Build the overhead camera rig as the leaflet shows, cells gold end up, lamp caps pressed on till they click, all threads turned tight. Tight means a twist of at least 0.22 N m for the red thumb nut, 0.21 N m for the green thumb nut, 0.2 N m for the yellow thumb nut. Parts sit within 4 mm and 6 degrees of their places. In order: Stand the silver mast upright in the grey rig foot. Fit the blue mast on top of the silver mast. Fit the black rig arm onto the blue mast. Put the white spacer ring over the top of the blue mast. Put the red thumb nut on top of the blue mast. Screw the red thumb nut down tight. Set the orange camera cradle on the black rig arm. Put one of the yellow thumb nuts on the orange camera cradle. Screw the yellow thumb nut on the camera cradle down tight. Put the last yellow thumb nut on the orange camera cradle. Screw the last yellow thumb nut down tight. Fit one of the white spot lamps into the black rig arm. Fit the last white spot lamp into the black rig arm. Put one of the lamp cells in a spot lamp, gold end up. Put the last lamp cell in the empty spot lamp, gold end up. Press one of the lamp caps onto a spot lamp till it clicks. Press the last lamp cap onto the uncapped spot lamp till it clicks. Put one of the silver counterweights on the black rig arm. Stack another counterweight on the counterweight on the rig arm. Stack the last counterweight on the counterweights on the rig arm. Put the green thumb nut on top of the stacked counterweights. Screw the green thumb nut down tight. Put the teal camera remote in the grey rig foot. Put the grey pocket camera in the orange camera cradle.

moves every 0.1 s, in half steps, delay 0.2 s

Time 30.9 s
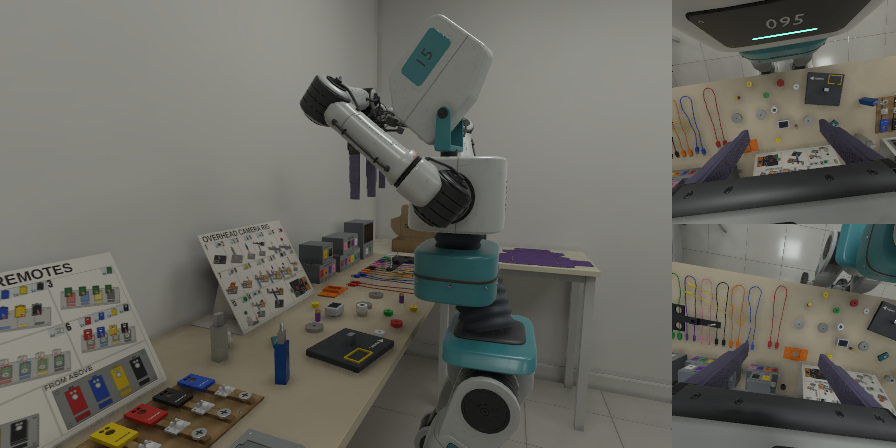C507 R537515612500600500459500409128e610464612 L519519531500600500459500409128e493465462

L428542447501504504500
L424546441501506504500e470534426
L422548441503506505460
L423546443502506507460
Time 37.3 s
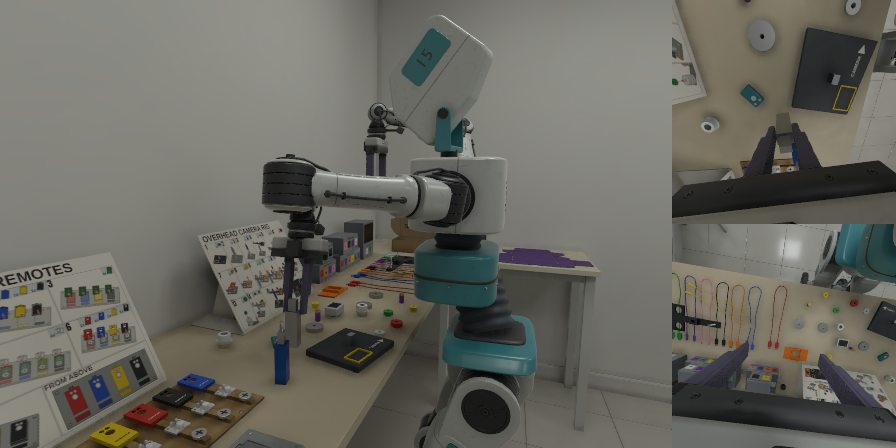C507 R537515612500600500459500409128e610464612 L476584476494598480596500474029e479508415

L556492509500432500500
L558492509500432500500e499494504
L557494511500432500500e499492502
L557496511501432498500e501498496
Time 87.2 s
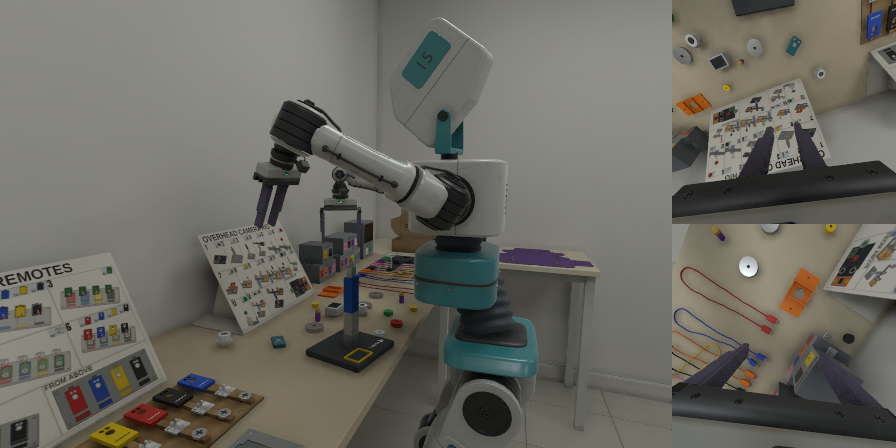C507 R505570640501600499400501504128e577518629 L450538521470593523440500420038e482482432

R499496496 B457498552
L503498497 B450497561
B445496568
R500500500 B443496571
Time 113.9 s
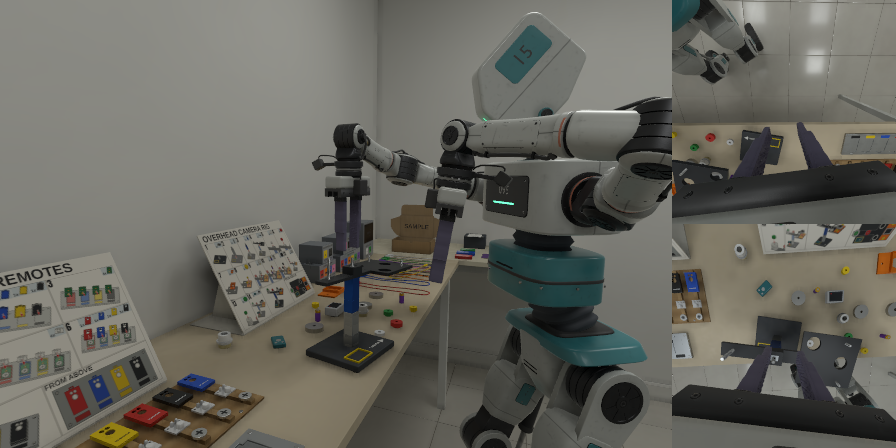C507 R506548493499600500559500581046e549499552 L547554441483598505470500404048e599492375

R476522599 L485554590510522522500
R477524597 L485556590513522521500
R477522597 L485556590513522521500
R477522597 L485556590513522521500
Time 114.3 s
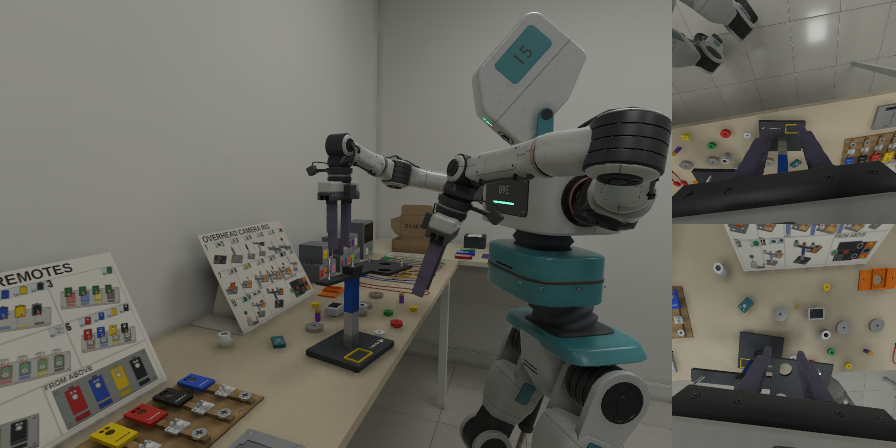C507 R501552515499600500559501581046e548502570 L544567460470594515455500411048e590495380

R477522597 L483556589515522519500e451540537
R477522597 L483556589515520519500
R477522597 L482558587515520519500
R476524599 L479560583516520517500
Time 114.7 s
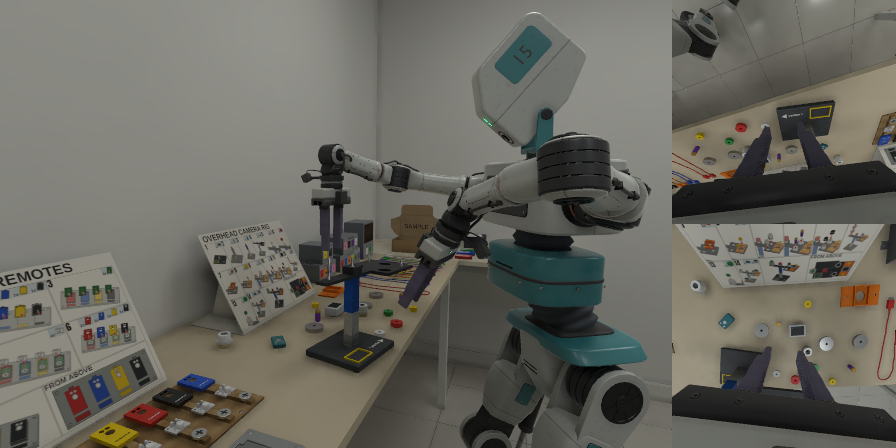C507 R495557536499600500559501581046e551506585 L541579480460587530441500420048e578503388

R476524599 L474560572512516514500
R477522597 L472558556508508509500
R477520597 L476546537503504503500
R477522597 L482528519
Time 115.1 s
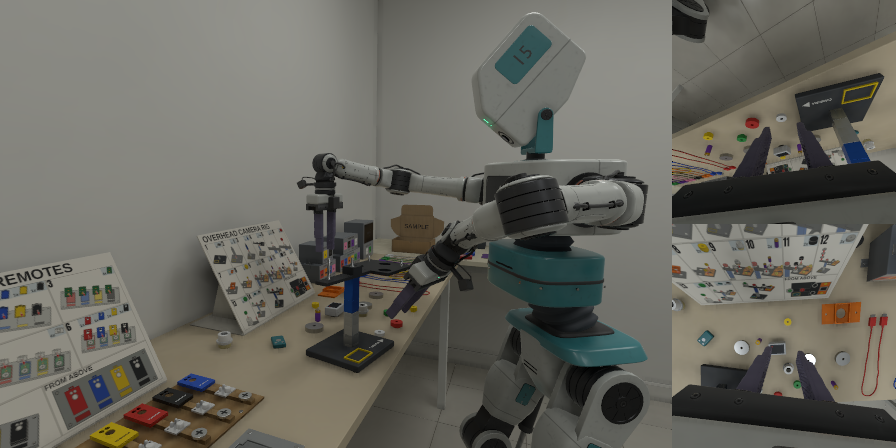C507 R490562558500600500559500581046e555509595 L537592498456578544430501429048e569517397

R478520592 L488514507
R480518580
R486514560
R491508537
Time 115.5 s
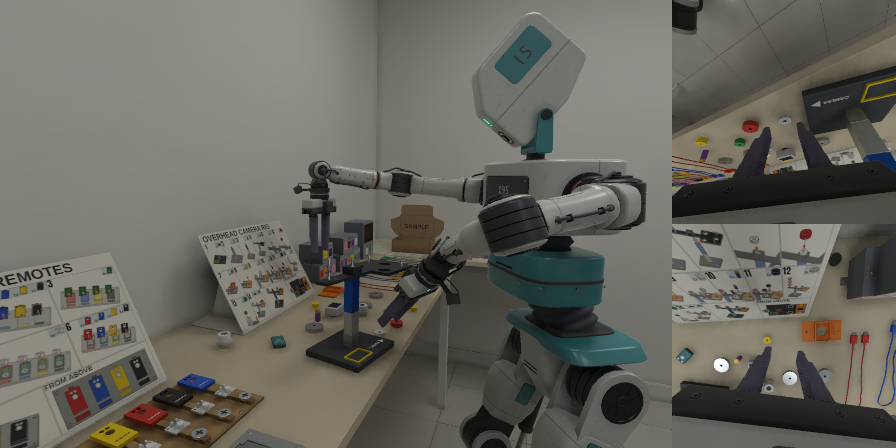C507 R485567582500600500559500581046e557511600 L533600504456577546428501430048e567523402

R495504517
hold
hold
hold
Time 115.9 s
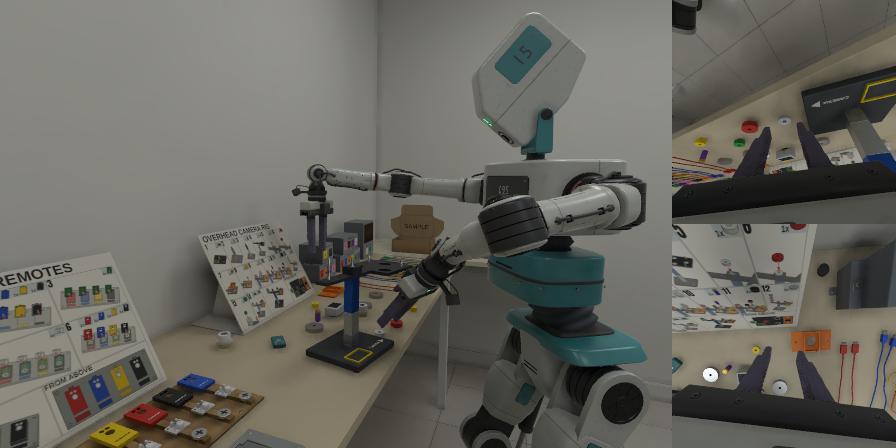C507 R483569589500600500559500581046e557511600 L533600504456577546428501430048e567523402

hold
L491516508499500502500
L480532517
L477538520
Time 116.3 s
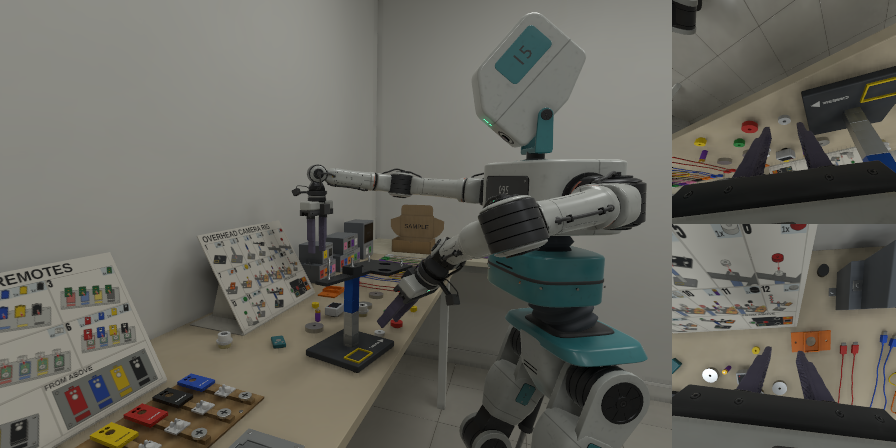C507 R483569589499600500559500581046e557511600 L533600504455577546429501430048e567523402

L480532519499500502460
L488522513499500502460
L492510506500498500460
L497504503
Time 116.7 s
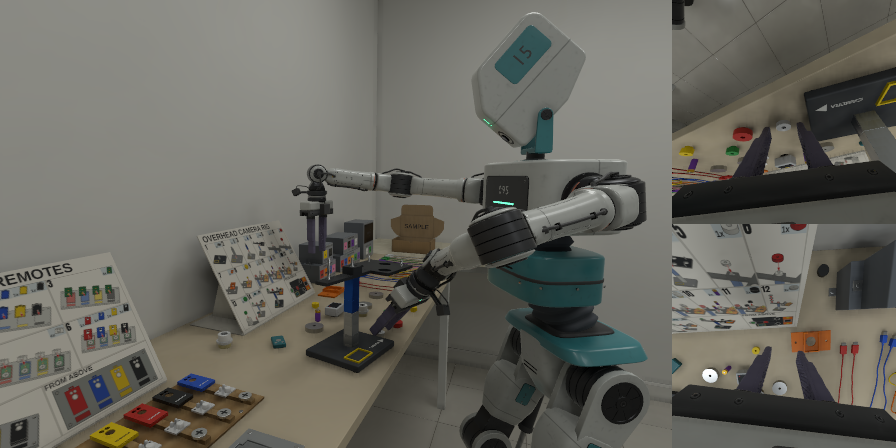C507 R483569589499600500559500581046e557511600 L528607508455577546428499430048e565528407

L499500502500500500471
hold
hold
hold
hold
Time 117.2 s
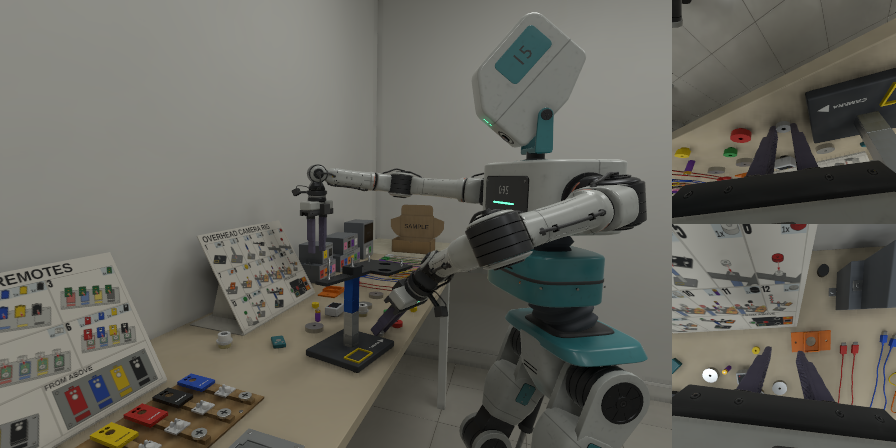C507 R483569589499600500559500581046e557511600 L528608509454577545429499430025e564529408

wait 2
L512484489
L523462478
L533442466
L541428456
L543422448e531438445
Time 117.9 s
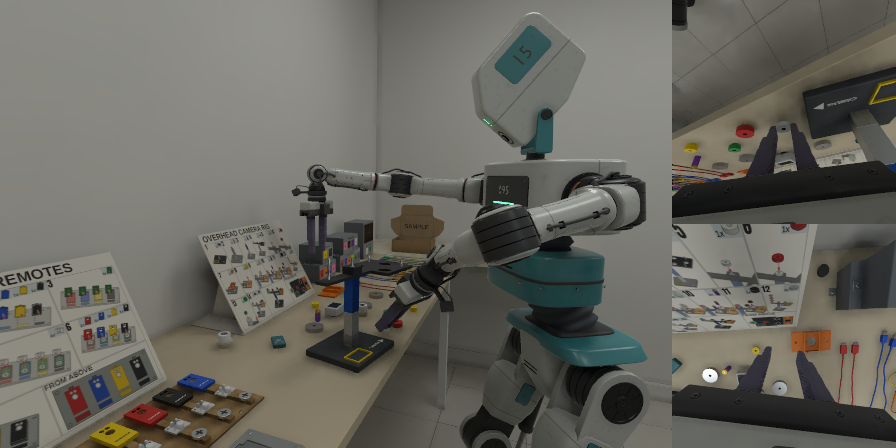C507 R483569589499600500559500581046e557511600 L531602505454576546429499430025e565527405

L540422445500498500500e540436445
L533424439500494500500
L526424435498494499500
L518422434498494499500
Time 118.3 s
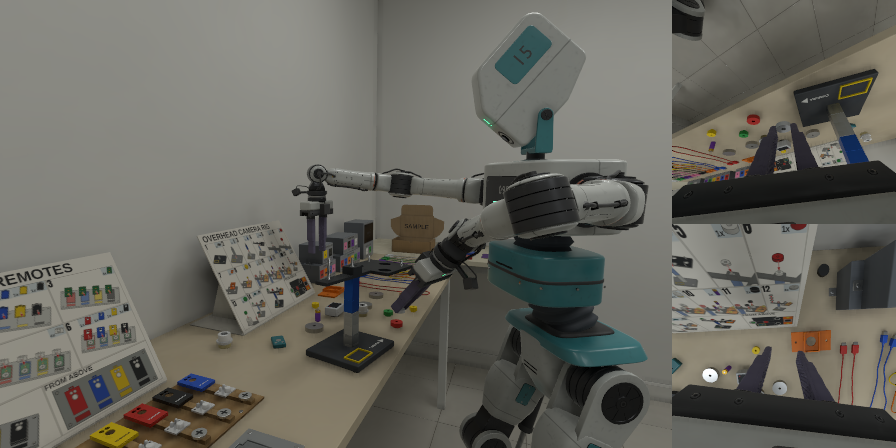C507 R483569589500600500559500581046e557511600 L540585494453576545430499429025e572515393

L507422435498492499500
L485420447498492501500
L460420467498494501500
L437424487498494499500
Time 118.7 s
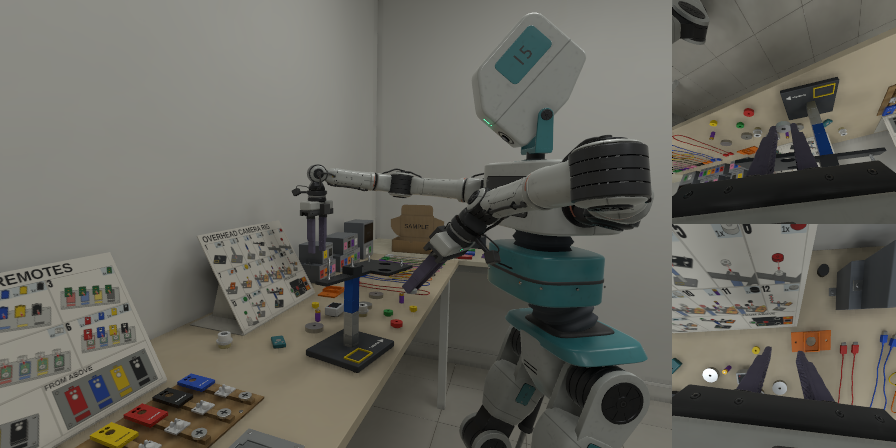C507 R483569589499600500559500581046e557511600 L543568480451576542434498425025e587503380

L424430504500492500500e484458526
L416438516499492502500e467460538
L412446521499494504500e461470545
L414456522499494502500e458480548
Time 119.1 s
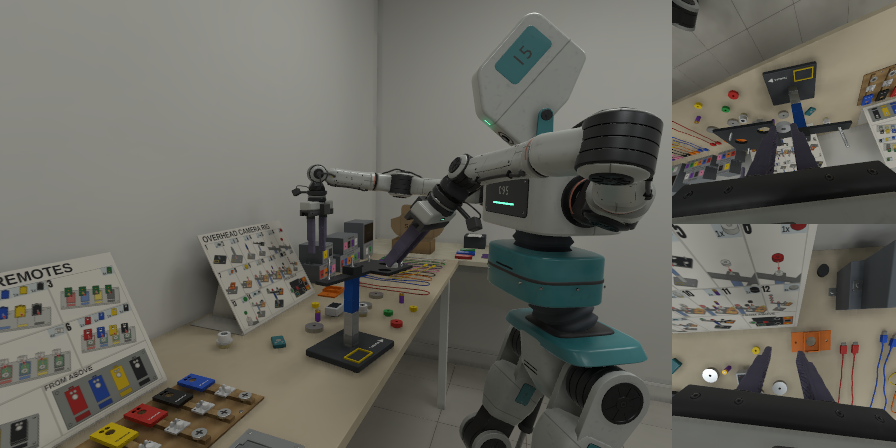C507 R483569589499600500559500581046e557511600 L529552478449577538438498422025e589494380

R500500500 L422470522499494502500e462486543
L443494516
L468514509
L487522502
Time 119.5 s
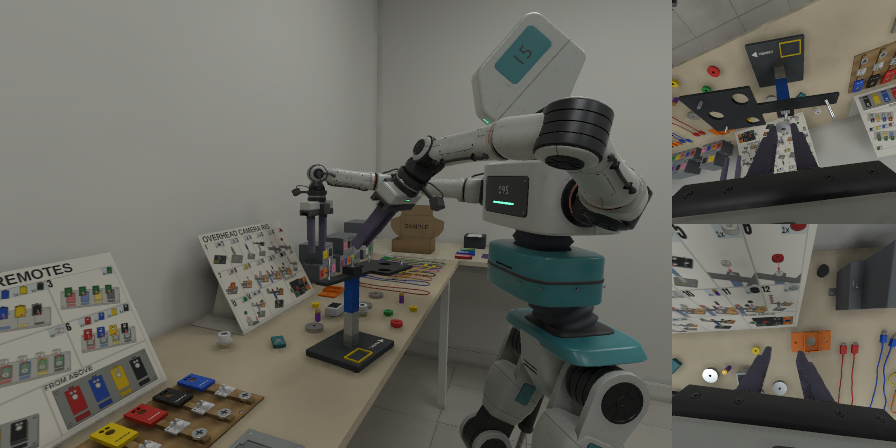C507 R483569589499600500559500581046e557511600 L511544483447577536441496419025e581489391

L496518499
L500510500
hold
hold
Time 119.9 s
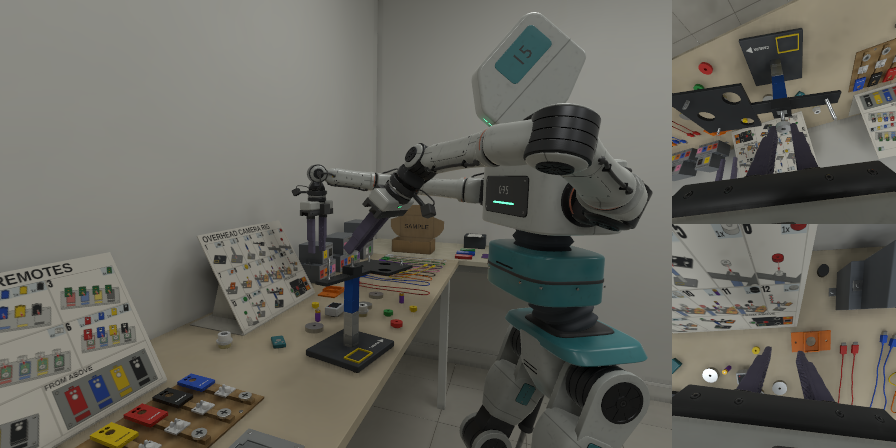C507 R483569589499600500559500581046e557511600 L508548484446576536441496419025e578491393

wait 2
L500502500
L500506500
L501508498
L501510498
L498510499
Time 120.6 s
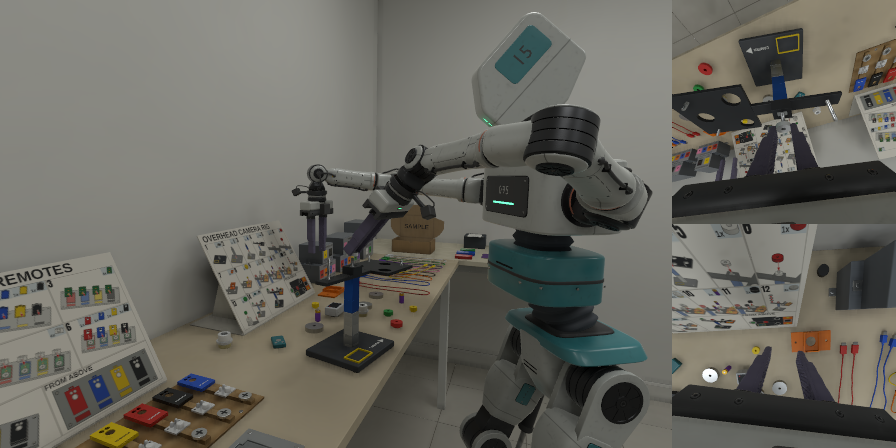C507 R483569589499600500559500581046e557511600 L508549484446576536441496419025e578491392

L498510499
L500512500
L500512500
L500510500
